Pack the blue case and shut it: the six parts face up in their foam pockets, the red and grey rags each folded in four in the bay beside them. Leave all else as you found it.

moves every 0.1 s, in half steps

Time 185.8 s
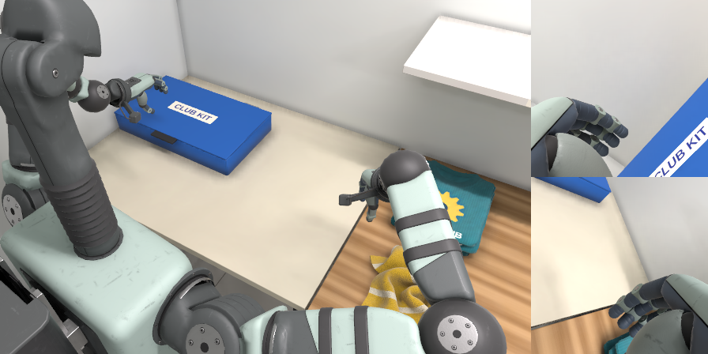C544 R548659398500600500500500600039t513513605i518565606m503565605r489565602e551613307 L428659490523588541455547424049t513491604i518430605m504430605r490430602e407574417

hold
hold
hold
hold
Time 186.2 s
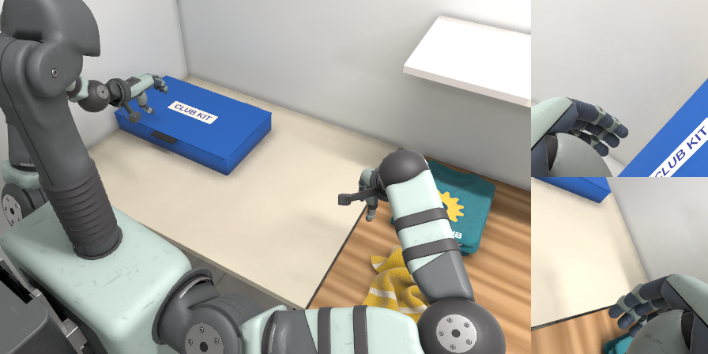C544 R548659399500600500500500600039t513513605i518565606m503565605r489565602e551613307 L428659490524588541455547424049t513491604i518430605m504430605r490430602e407574417

hold
hold
hold
hold
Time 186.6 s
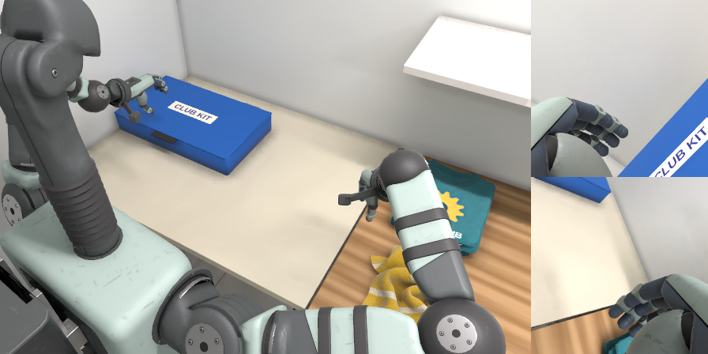C544 R548659399500600500500500600039t513513605i518565606m503565605r489565602e551613307 L428659490524588541455547424049t513491604i518430605m504430605r490430602e407574417

hold
hold
hold
hold
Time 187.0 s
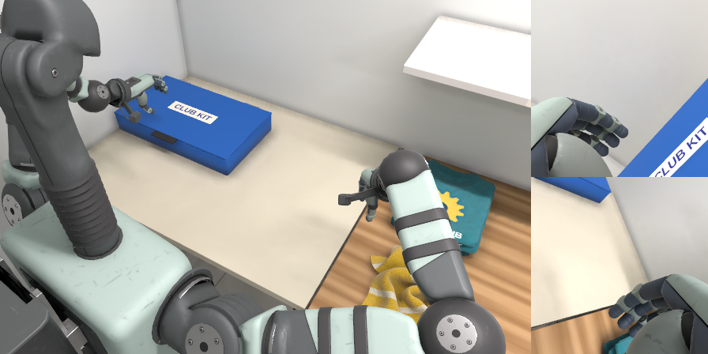C544 R548659399500600500500500600039t513513605i518565606m503565605r489565602e551613307 L428659490524588541455547424049t513491604i518430605m504430605r490430602e407574417

done
